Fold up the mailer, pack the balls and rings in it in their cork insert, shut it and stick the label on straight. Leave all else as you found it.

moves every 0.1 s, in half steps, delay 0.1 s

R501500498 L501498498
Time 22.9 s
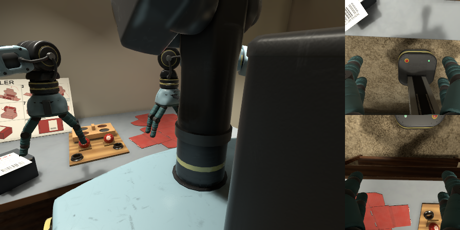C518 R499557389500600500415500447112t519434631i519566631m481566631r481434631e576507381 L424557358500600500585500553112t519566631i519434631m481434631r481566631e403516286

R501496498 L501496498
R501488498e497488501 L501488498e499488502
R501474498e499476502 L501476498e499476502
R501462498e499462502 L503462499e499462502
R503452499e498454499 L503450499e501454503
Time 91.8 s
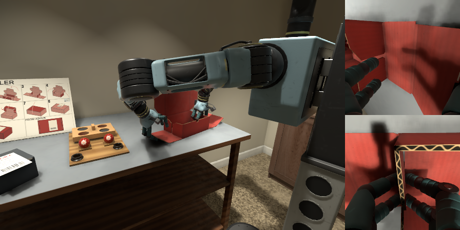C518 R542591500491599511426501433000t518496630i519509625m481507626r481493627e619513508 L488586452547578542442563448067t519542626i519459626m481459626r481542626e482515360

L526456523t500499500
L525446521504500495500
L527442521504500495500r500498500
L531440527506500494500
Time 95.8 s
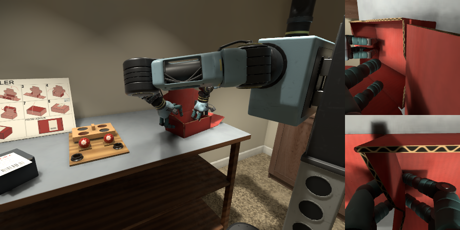C518 R543592501491599512426501433000t520492632i519506626m481506626r481491628e619512508 L507579469551573546446568451056t519536619i519464620m481464620r481536619e482514371

Rt496509493 L512522508470500534500t500498499i500503499m500503499r500497499e508450566
Rt497514492r500515493 L510522508467500536500t500493498i500511497m500511497r500489497e514448568
Rt499518490i500494497r500516492 L508522507467500536500t500497499i500504499m500503499r500496499
Rt501518492m500490495r500518491 L508522507467500537500t500494497i500509497m500508497r500491497
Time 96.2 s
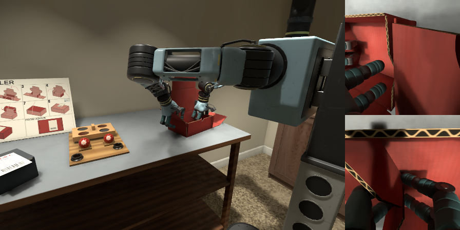C518 R543592501491599511425501434000t516491630i519505625m481505626r481488629e619512508 L508582469535588532434547441043t519530616i519471616m481471616r481529616e483506380

L506522506467500537500t500500499i500499499m500499499r500500499
Rt502497503r500515493 L506528502467500537500t500502499i500499498m500497498r500503499
L507540504464500539500i500499498
Rr500517492 L507546504459500541500
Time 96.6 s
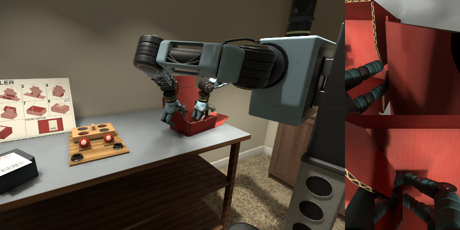C518 R543591501491599511425501434000t517495629i519507626m481504626r481485630e619512508 L508583469518597518427526436045t519529614i519468615m481471613r481528614e486500390

Rr500519492 L501548503465498537500i500502498m500495503
R497504503500500500500 L497504503500500500500t500499499i500502498m500495504r500499499
Rt501502499r501518492 L497506503505500491500m500493505
R495502503 Lt500499499
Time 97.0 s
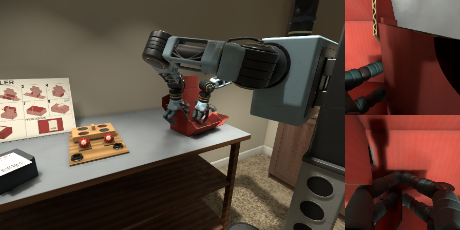C518 R543592501491599511425500434000t518492631i519504625m481504626r481486629e619513508 L509583470509599510424514436043t519529614i519471613m481473611r481529614e491497398

Lm500494504
Lr500500499
L498508499
hold
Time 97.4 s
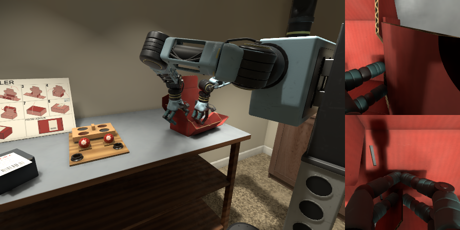C518 R543592501491599511424500435000t518492631i519504625m481505626r481486629e619512508 L509582471509599511425514436041t519529613i519472613m481471613r481529613e490497397

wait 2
Lt500501501i500499501m500500501r500501501
Lt500507508i500493508m500494508r500507508
Lt500519516i500480516m500481516r500520516
Lt500530516i500469517m500468518r500531517
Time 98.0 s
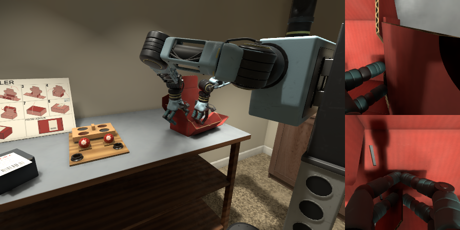C518 R543592501491599511424500435000t518492631i519504625m481505626r481486629e619512508 L509582471509599511425514436044t519530615i519470614m481471613r481530614e490497397

Lt500530510i500473512m500471515r500527512
Li500483506
Li500489501m500495504r500511501
Lm500498502
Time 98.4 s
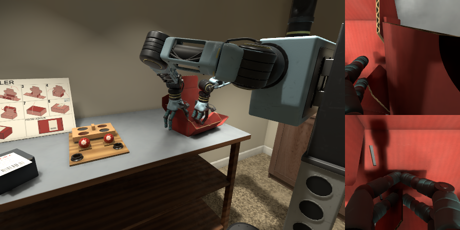C518 R543592501491599511424500435000t518492631i519504625m481505626r481486629e619512508 L509582471509599511425514436107t519564631i519440631m481435629r481560631e490497396

Lm500500502
Lt500499500i500499500m500504502r500500499
L499486497495500503500t500487501i500512500m500516502r500488500
L497448495489500507500t500487500i500512500m500504501
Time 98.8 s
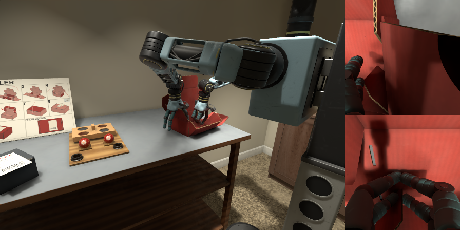C518 R543592501491599511424500435000t518492631i519504625m481505626r481486629e619512508 L509583471509599511425514436112t519566631i519434631m481430630r481565631e490497396

L497416495486500510500t500488500i500511500r500488500
L499396496486500510500t500497500i500506500m500498500r500494500
L504390495488500511500t500494501i500509501m500516502r500490501
L505390497488500511500t500485501i500524501m500532503r500476501
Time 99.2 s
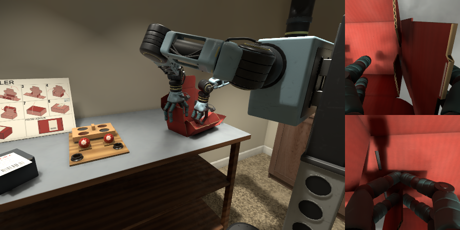C518 R543592501491599511425500434000t518492631i519504625m481505626r481488628e619512508 L509571470505600505424507435090t519552631i519447632m481435631r481553631e491490397

L505414497489500509500t500475499i500537497m500545499r500462497
L504452499t500477498i500535495m500539496r500465495
L501482498t500509499i500487498m500491497r500515498
Lr500531499
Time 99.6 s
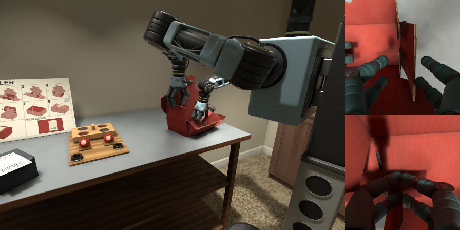C518 R543592501491599511425500434000t518492631i519504625m481505626r481488628e619512508 L509555470500600499424499435038t519531631i519477631m481474633r481523631e494483398

Li500472501r500539498
Lr500527495
Lr500505499
Lr500495502
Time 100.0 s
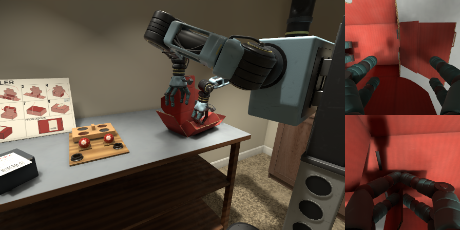C518 R543592501491599511425500434000t518492631i519504625m481505626r481488628e619512508 L509555470499600498424498435078t519548631i519454631m481454632r481555630e494483398

Lr500491503
L503508499t500493500i500507500m500507500r500489502
L504542499t500488500i500512500m500512500r500487501
L508578501502496501500r500488500
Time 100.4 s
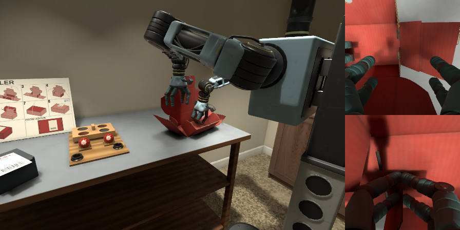C518 R543592501491599511425500434000t518492631i519504625m481505626r481488628e619512508 L509555470499600498424498435079t519547631i519453631m481453631r481550631e494483398

L511602499t500488500i500512500m500511500r500489500
L511604499503496499500t500488500i500512500m500512500r500489500
L507596498t500488500i500512500m500512500r500489500e503540522
L503584499502498501500t500495500i500505500m500505500r500488500
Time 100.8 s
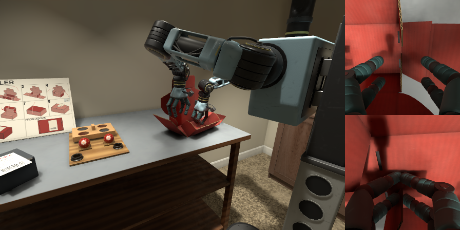C518 R543592501491599511425500434000t518492631i519504625m481505626r481488628e619512508 L511571470500600499425499433050t519532631i519466631m481466631r481537631e494490401

L501566498t500496500i500506500m500506500r500495500
L501550498r500494500
L501528498t500497499i500504499m500505499r500497499
Lt500493498i500510497m500510497r500490497
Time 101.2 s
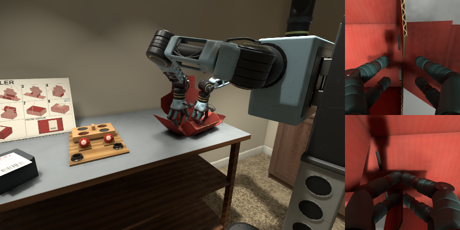C518 R543592501491599511425500434000t518492631i519504625m481505626r481488628e619512508 L511584470499600499426499433035t519525631i519474631m481474631r481528632e495495404

Lt500499500i500501500m500501500r500498500
Lt500501500
Li500496501m500496501r500502501
Lm500506501r500494501
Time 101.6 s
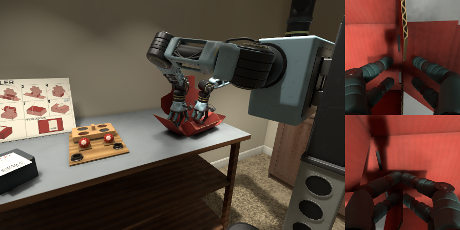C518 R543592501491599511425500434000t518492631i519504625m481505626r481488628e619512508 L511586470499600499426499433028t519522631i519478631m481478631r481523631e495496404

Lm500513496r500487496
Lr500487496
Lm500513495r500487495
Lm500512495r500488495
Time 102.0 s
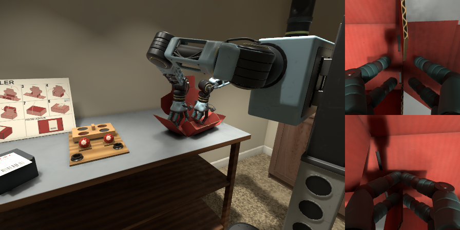C518 R543592501491599511425500434000t518492631i519504625m481505626r481488628e619512508 L511586470499600499426499433032t519524631i519476631m481486629r481515629e495496404

Lm500512494r500488494
Lm500512494r500488494
hold
Lm500511494r500489494
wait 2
Ri500496498m500493496r500510495 L501500498
R501494498t500501500i500499499m500498499r500503499 L501502496
R507462498t500499500i500501500m500501500r500499500 L501504496
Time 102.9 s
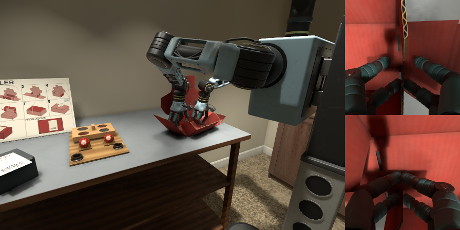C518 R543592501491599511425500434000t518492631i519504625m481505626r481488628e619512508 L511586470499600499426499433032t519524631i519476631m481493626r481507626e495496404

R511422497498498499500t500496500i500503500m500503500r500497500 L503506497
R520396498t500493500i500506501m500506501r500495500
R528396497498496499500t500484500i500516504m500518503r500484501
R550430495i500515505m500516504r500484502
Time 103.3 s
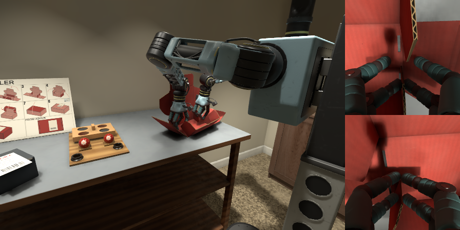C518 R544581501491599510425500434002t518489631i519507625m481507626r481485629e622508510 L511586470499600500426499433032t519524631i519476631m481493626r481507626e495496404

R568470493i500514504r500490501
R556494495i500509503m500507502r500499501
R530500497
Rr500502501
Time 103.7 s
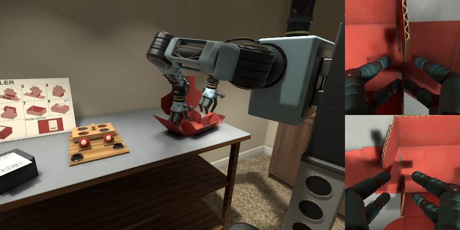C518 R554573500490599510426500433031t518475631i519522630m481523630r481472630e633504511 L511586470499600500426499433032t519524631i519476631m481493626r481507626e495496404

Rm500502501
Ri500501500
R502500501500498500500
R512500514500496500500
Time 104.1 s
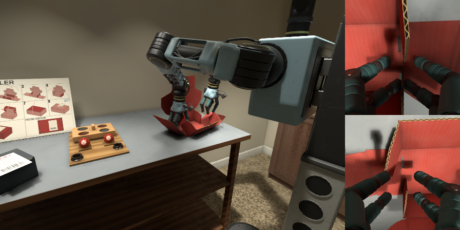C518 R555573500491599510426500433034t518475631i519525631m481525631r481474631e634504511 L511586470499600500426499433032t519524631i519476631m481493626r481507626e495496404

R523504526500496500500
R520520523500496500500e521500501
R511538512
R501546503
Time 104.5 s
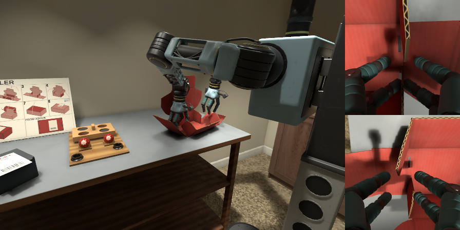C518 R558574504490599509428499431034t518475631i519525631m481526631r481474631e637504511 L511586470499600500426499433032t519524631i519476631m481493626r481507626e495496404

R499542497
R497526497502500501500
hold
hold
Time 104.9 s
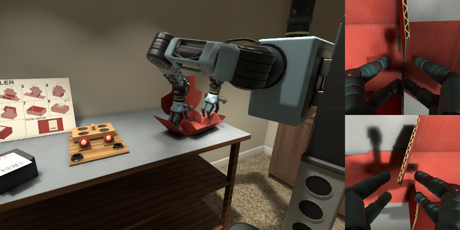C518 R558582504491599509428500431034t518475631i519525631m481526631r481474631e636507511 L511586470499600500426499433032t519524631i519476631m481493626r481507626e495496404

hold
R501498498t500508500i500492500
Rt500512501i500488497
Rt500512501i500487497
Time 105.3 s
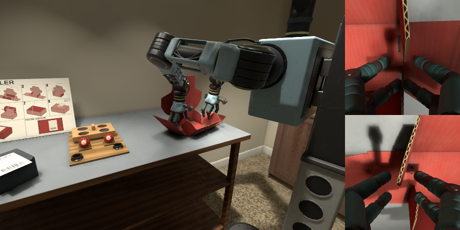C518 R558582504490599510428500430028t518478631i519522631m481526631r481474631e636507511 L511586470499600500426499433032t519524631i519476631m481493626r481507626e495496404

Rt500513499i500487496
Rt500510498i500488495
Ri500488495
Rt500504499i500488494
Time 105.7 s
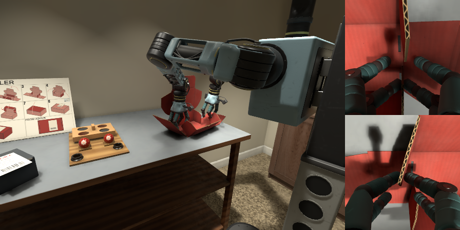C518 R558582504490599510428500431000t518492631i519509627m481526631r481474631e636507511 L511586470499600500426499433032t519524631i519476631m481493626r481507626e495496404

Rt500505498i500488494
Rt501508498
Rt501510496
Rt501512495
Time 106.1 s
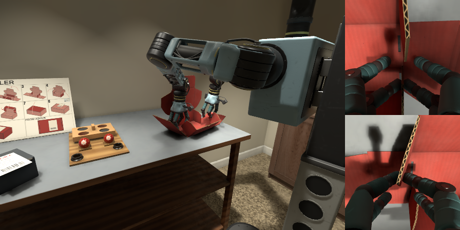C518 R558582504490599510428500431000t519492631i519507626m481526631r481474631e636507511 L511586470499600500426499433032t519524631i519476631m481493626r481507626e495496404

Rt500513493
Rt499514492
hold
R497500495
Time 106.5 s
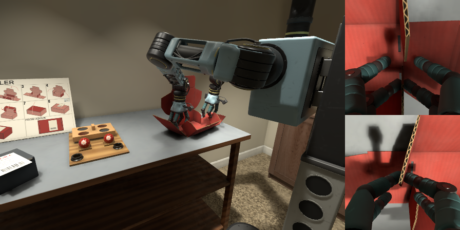C518 R558582504490599510428500431000t519495630i519508627m481526631r481474631e636507511 L511586470499600500426499433032t519524631i519476631m481493626r481507626e495496404

R485500487 L501504498
R475500479 L500504500498498499500
R469504471 L499506502498496499500
R469508471 L499506502
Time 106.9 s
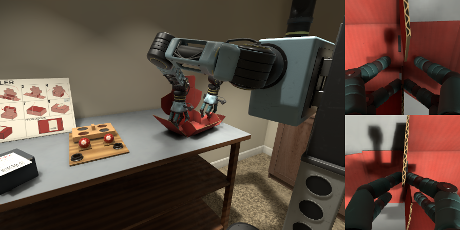C518 R555582502490599510428500431000t518495629i519509627m481526631r481474631e633507511 L511587471499600499427499432032t519524631i519476631m481493626r481507626e495496405

R475512479t501498501 L499506502501498498500
R481514494t502497502
R489514513t503497502
R495516528t503501501
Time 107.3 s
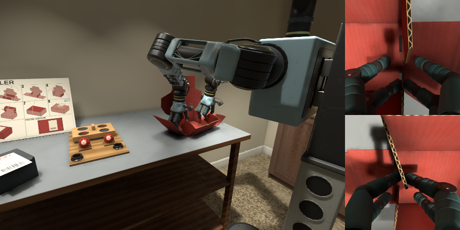C518 R551583499491599510428500430000t519491631i519507626m481526631r481474631e628508511 L511587471500600500427499431032t519524631i519476631m481494626r481507626e495497405

R500518534t502507498
R500520532t500512496
R498522525
R496524520
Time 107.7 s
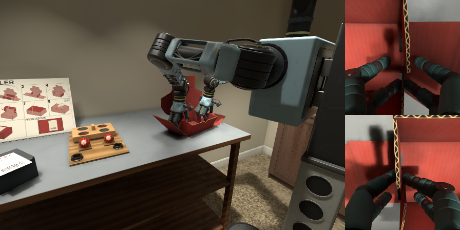C518 R550586505491599510428500430000t521490632i519505625m481526631r481474631e628509511 L511587471500600500428499431032t519524631i519476631m481494625r481508626e495497405

R493526515t496507496
R494522511t495509493
R496516505t494509493
Rt496512492
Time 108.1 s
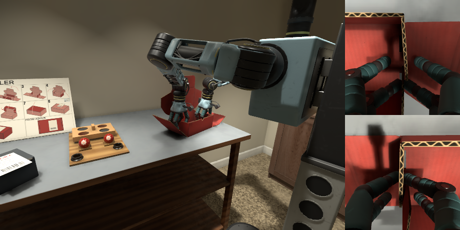C518 R549590507491599510428500431000t517492630i519506625m481526631r481474631e627511510 L511587471500600500428500431032t519524631i519476631m481494625r481507625e495497405

Rt498515492
Rt501516493
hold
hold
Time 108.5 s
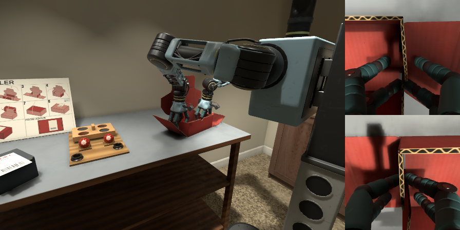C518 R549590507491599510428500431000t515494629i519508626m481526631r481474631e626512510 L511587471500600500428500431032t519524631i519476631m481494625r481507625e495497405

hold
Rt505499502m500493501r500507501
Rt506499502m500487497r500513497
Rt507499502m500487497r500513497
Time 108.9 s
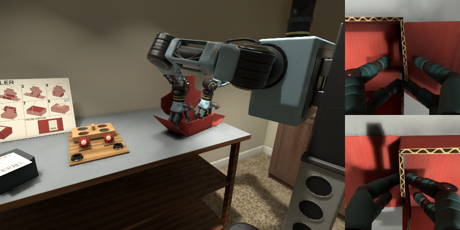C518 R549590508490599510428500431000t518493631i519507626m481523632r481477632e626512510 L511587471500600500428500431032t519524631i519476631m481494625r481507625e495497405

Rt506504499m500487496r500513496
Rt502509496m500488495r500512495
Rt497514493m500488495r500512495
Rt493515492m500488494r500512494
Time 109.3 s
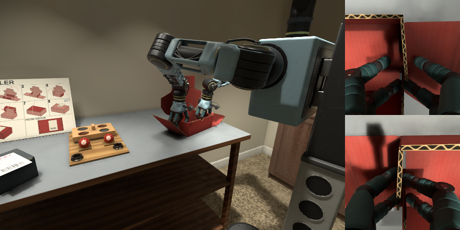C518 R549590508490599510428500430000t524490632i519504625m481510628r481492627e626512510 L511587471500600500428500431032t519524631i519476631m481494625r481507625e495497405

Rt494516491m500488494r500512494
hold
Rt500502499
Rt501503499
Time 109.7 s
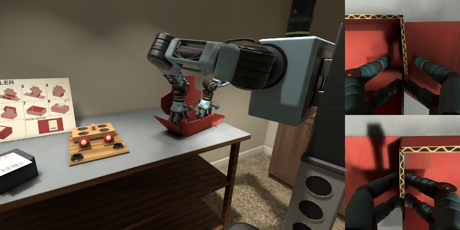C518 R549591508491599510428500431000t518493630i519507625m481508627r481494626e626512510 L511587471500600500428500431032t519524631i519476631m481494625r481507625e495497405

Rt502505498
Rt501509497
Rt501512495
Rt500515494
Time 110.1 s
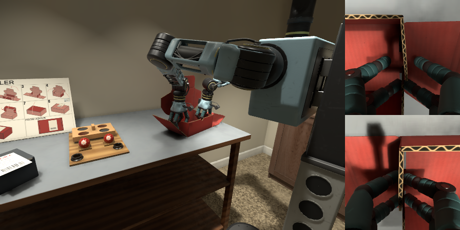C518 R549591508491599510428500431000t519491631i519505625m481508627r481494626e626512510 L511587471500600500428500431032t519524631i519476631m481494625r481507625e495497405

Rt499517492
hold
hold
Lm500508496r500491496
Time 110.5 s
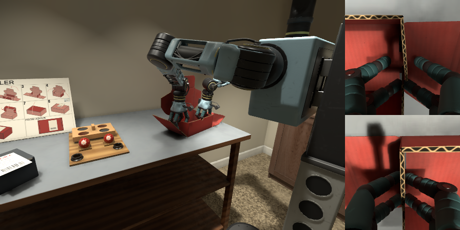C518 R549591508491599510428500430000t519494631i519508626m481508627r481494626e626512510 L511587471500600500428500431032t519524631i519476631m481494625r481507625e495497405

Lm500503499r500497499
Lt500501500i500499500m500499500r500501500
Lt500502500i500498500m500497500r500503500
Lt500501500i500499500m500498500r500502500
hold
L503494499t500499500
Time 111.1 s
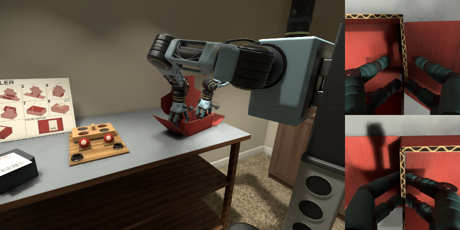C518 R549591508491599510428500431000t519495630i519508626m481508627r481494626e627512510 L511587471500600499427499431035t519525631i519475631m481491626r481510626e495497405

L503460499m500498501r500502501
L501420498m500491503r500508503
L494392492503500499500
R501502498 L487386483506500496500t500501500m500490503r500509503
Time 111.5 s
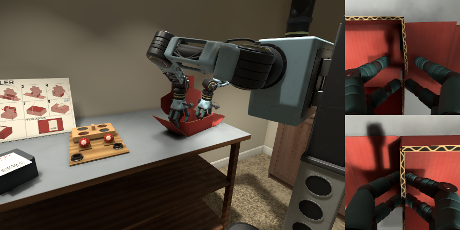C518 R549590508491599510428500431000t519495630i519508626m481508627r481494626e627512510 L511581471500600499427500431034t519524631i519475631m481489627r481512627e495494404

R501504498 L465400465513498485500m500492502r500508502
R501506498 L446416447520498477500m500493502r500507502
R501508498 L428438430526500471500m500494502r500505502
R501510498 L419454421529500469500r500504501
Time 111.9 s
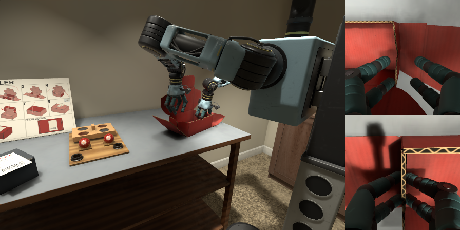C518 R549591508490599510428500430000t519495630i519508626m481508627r481494626e627512510 L506563466507600507428510431035t519525631i519475631m481479630r481521630e489487390

R501512498 L414464417530500468500
R503514499 L417468418527500469500
Rt500500499 L441478443520500479500
L471490472
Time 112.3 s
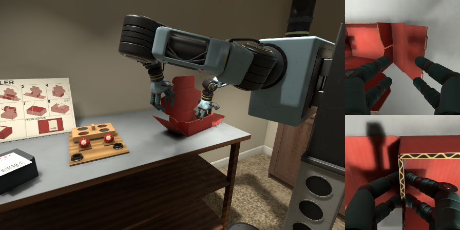C518 R549591508490599510428500431000t519495630i519508626m481508627r481494626e627512510 L492555452526593525433536435035t519525631i519475631m481475631r481525631e482493363

Rt500500498
Rt500504497i500491496 L502498501498500499500
Rt500508496
Rt500513496i500493497 L502498501
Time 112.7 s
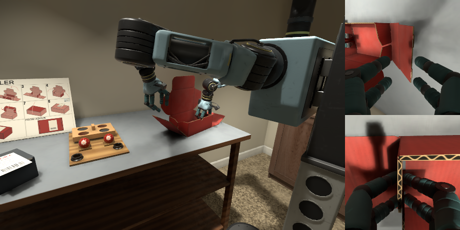C518 R549591508490599510428500431000t519490630i519505625m481508626r481494626e627512510 L488554449530591529434542437035t519525631i519475631m481475631r481525631e482495358

Rt500515496
Lt500504501i500497501m500496501r500503501
Lt500515503i500485503m500485503r500515503
Rt500501498 Lt500527503i500472503m500471503r500529503
